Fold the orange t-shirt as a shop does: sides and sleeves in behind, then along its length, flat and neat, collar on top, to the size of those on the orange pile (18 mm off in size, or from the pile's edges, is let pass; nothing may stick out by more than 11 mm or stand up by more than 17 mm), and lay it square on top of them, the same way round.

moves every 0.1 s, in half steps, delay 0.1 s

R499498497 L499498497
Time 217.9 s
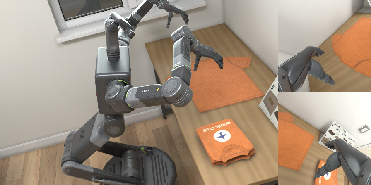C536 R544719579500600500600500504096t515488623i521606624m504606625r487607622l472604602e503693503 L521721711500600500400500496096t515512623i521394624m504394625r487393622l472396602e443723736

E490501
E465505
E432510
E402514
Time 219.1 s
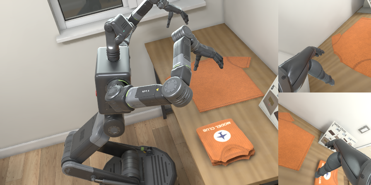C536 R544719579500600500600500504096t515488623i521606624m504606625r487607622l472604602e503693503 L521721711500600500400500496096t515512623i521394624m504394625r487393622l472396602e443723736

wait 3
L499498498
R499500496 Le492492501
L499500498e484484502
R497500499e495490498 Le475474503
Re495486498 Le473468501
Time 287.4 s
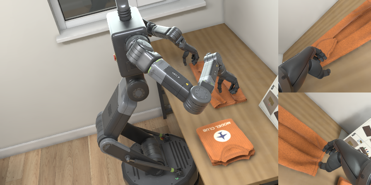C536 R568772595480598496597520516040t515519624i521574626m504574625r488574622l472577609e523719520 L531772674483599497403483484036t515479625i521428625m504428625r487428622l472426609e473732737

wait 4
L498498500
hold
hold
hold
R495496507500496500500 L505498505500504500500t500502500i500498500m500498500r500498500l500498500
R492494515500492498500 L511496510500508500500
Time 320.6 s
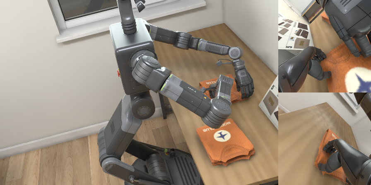C536 R553787597499600506483494598049t515515624i521579625m504578625r488578622l472579609e538723499 L590787604500600503483497599050t515487624i521422625m504422626r487422622l473419610e523724663

Rt500504500i500495500m500495500r500495500l500495500 Lt500495500i500505500m500506500r500505500l500503500
Rt500504500i500495500m500495500r500495500l500495500 Li500505500m500506500r500505500l500503500
Rt500504500i500495500m500495500r500495500l501495500 Lt500495500i500505500m500506500r500505500l500503500
Rt500504500i500495500m500495500r500495500l501495500 Lt500494500i500505500m500506500r500505500l500503500
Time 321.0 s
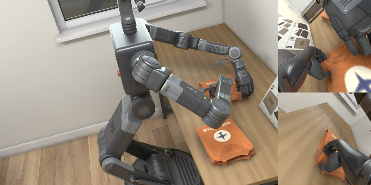C536 R553787597500600506483494598042t515517624i521575625m504574625r488573622l472573609e538723499 L590787604500600503483497599043t515486625i521426625m504429626r487428622l473423610e523724663

Rt500504500i500495500m500495500r500495500l500495500 Li500505500m500506500r500505500l500503500
R498508498t501505500i500495500m500495500r500495500l500495500 Lt500494500i500505500m500506500r500505500l500503500
Ri500495500m500495500r500495500l500495500 Lt500493500i500505500m500506500r500505500l500504500
R498506498t501505500i500494500m500495500r500494500l500495500 Lt500493500i500506500m500506500r500506500l500504500
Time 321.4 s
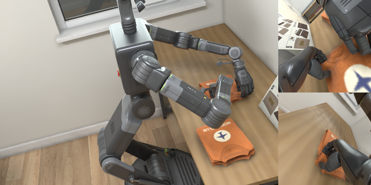C536 R553787597500600507483494598035t514520624i521570626m504569625r488567622l472566609e538723499 L590787604500600503483497599035t515484625i521432626m504436626r487435622l473426610e523724663

Rt500505500i500494500m500494500r500494500l500495500 Lt500492500i500506500m500506500r500506500l500504500
Rt500505500i500493500m500494500r500494500l500495500 Lt500496499i500506499m500506499r500506500l500505500
Rt500506500i500492499m500494499r500494499l500495500 Li500507499m500507499r500506500l500505500
Rt501507500i500492499m500494499r500493499l500495500 L498506500i500506500m500506499r500506500l500505500
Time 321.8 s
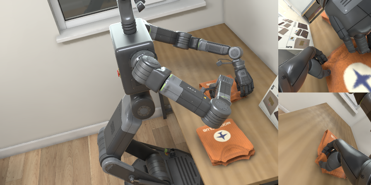C536 R553787598500600507483493598027t514522625i521565626m504564626r488561622l472560609e538723499 L590787604500600503483497599026t515481625i521437626m504443626r487442622l473432610e523724663

Ri500492499m500494499r500493499l500495500 Lm500506500r500506500l500506500
Rt501502500m500495500l500495500 L498506502i500506500m500506500r500506500l500506500
Ri500492499m500495500r500494500l500495500 Li500507499m500506499r500506499l500506500
Ri500498499m500494500r500494500l501496500 Li500508499l500506500
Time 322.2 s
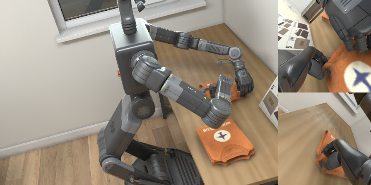C536 R553787598500600507483493598021t515524625i521560626m504560626r487555622l472553609e538723499 L590787603500600503483497599021t515482624i521442626m504448626r487449622l472439610e523724662

R499506496m500494499r500493499 Li500507499l500506500
Rm500493499 Li500507499l500506500
Rt501519496i499491498m500496498r501499499l500502500 L498508502t500489499i499505498m501503499l501506499
R497508495t503532490i499484495m501493496 Lt502474495i499512495m501507497
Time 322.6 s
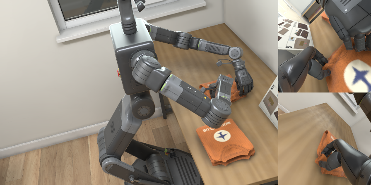C536 R553787598500600507483493598019t515522625i521558625m504555626r487550622l473549609e538723499 L590787603500600503483497599017t515482624i521448626m504451626r487453621l472447610e523724662

Rt505542483i498479491m501490494r501499499 Lt503461488i498516492m501510495
Ri498480491m501489495r500497499l500499500 Lt504458484i498518491m501510494
Rr500496499 L497506504t504460484
Rt504535484m501488495r500495499l500498500 Lt504461484i497519490
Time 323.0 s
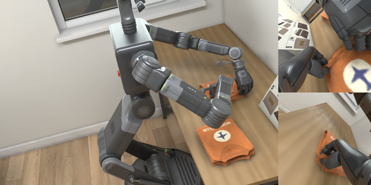C536 R554787597500600507483494598006t516532624i526552625m504555625r487552622l472551609e538723499 L590787603500600503483497599005t516474624i521453625m503454625r487453621l473451609e523724662

Rt504536484i495481492r501493497 Lt504461484
R496506497t504536483m501487494r502493497
Rt504536483i496479491r502493497 Lt504461483
Rt505536483i499478490m500487494 Lt504461483
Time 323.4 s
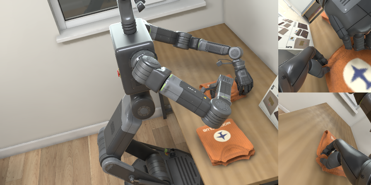C536 R553787597500600506483494598005t515533624i520553626m505554626r487550622l472549609e538723499 L590787603500600503483497599005t516473624i521452625m504453626r487453621l473451609e523724662

hold
Rt504537483i498478490m500487494
Rm501487494 L498506502
Rt505538482
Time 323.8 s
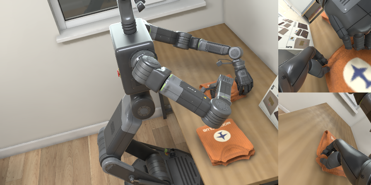C536 R553787597500600506483494598005t515533624i521552626m503553626r488548622l472549609e538723499 L590787604500600503483497599005t516472624i522452625m504453626r487453621l473451609e523724662

Rt505539482i498477489m502486494
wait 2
Rt505540481
Ri497477489m503486493
R498506498
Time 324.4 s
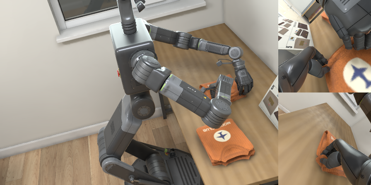C536 R553787597500600506483494598004t515532625i521552626m502552626r488548622l472549609e538723499 L590787604500600503483497599005t516472624i522452625m504452626r487453621l473451609e523724662

hold
hold
R494508497
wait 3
R494500497 L496500499
R492492499498500502500 L496492499
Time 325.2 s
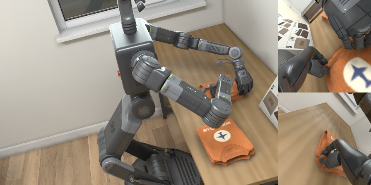C536 R554787597500600506483494598005t517532625i522551626m509552626r488547621l472549609e538723499 L590787604500600503483497599005t516472624i522452625m504452626r487453621l473451609e523724662

R494482501495500503500 L498480500
R493472505 L500470500t504461483
R493464507496500501500 L498462502498502500500
R493460509496500499500 L497460504
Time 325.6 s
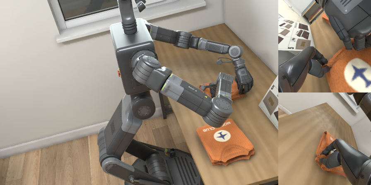C536 R553784598499600504483495599004t517532625i522551626m509552627r488546621l472549609e539722499 L590784603500600503483497599005t516472624i522452625m504452626r487453621l473451609e523723664

R496460512494500499500 L497456504
R496460514 L499458506498500500500
R496464514496500499500 L497462508
R496466514 L496466510
